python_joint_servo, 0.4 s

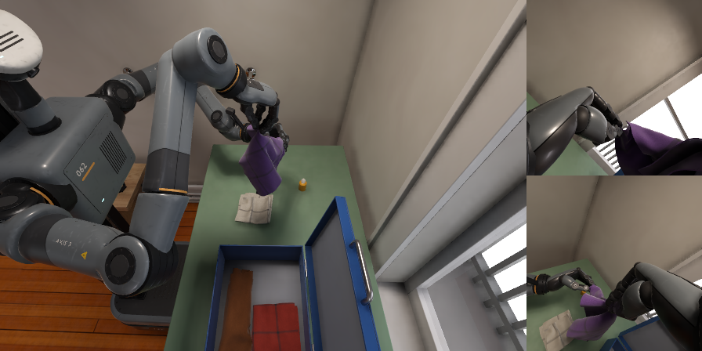R joints 85 37 -39 105 70 -98 54, 540 49 440, -4 7 -100, 91 42 0, 0, tips 13 40 124, 23 45 123, 6 52 126, -13 48 121. L joints 35 80 -47 128 136 31 33, 599 129 302, 41 -90 15, -91 -42 -7, 0, tips 16 -39 124, 24 -51 125, 6 -49 125, -13 -48 121. Torso joints 618. Base. Camera 585 -450 825, -5 65 -76, 100 5 -2
right.servo_j([1.487, 0.638, -0.681, 1.832, 1.222, -1.714, 0.950])
right.gripper.move(0.000)
right.move_thumb(0.013, 0.040, 0.124)
right.move_index(0.023, 0.045, 0.123)
right.move_middle(0.006, 0.052, 0.126)
right.move_ring(-0.013, 0.048, 0.121)
left.servo_j([0.617, 1.397, -0.821, 2.230, 2.374, 0.538, 0.580])
left.gripper.move(0.000)
left.move_thumb(0.016, -0.039, 0.124)
left.move_index(0.024, -0.051, 0.125)
left.move_middle(0.006, -0.049, 0.125)
left.move_ring(-0.013, -0.048, 0.121)
torso.move(0.618)
base.move(0.000, 0.000, 0.000)

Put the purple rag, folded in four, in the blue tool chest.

right.servo_j([1.393, 0.727, -0.649, 1.946, 1.225, -1.707, 1.076])
right.move_thumb(0.019, 0.059, 0.116)
right.move_index(0.023, 0.040, 0.120)
right.move_middle(0.006, 0.045, 0.122)
left.servo_j([0.681, 1.519, -0.802, 2.215, 2.311, 0.325, 0.576])
left.move_thumb(0.019, -0.056, 0.118)
left.move_index(0.023, -0.039, 0.120)
left.move_middle(0.006, -0.044, 0.122)
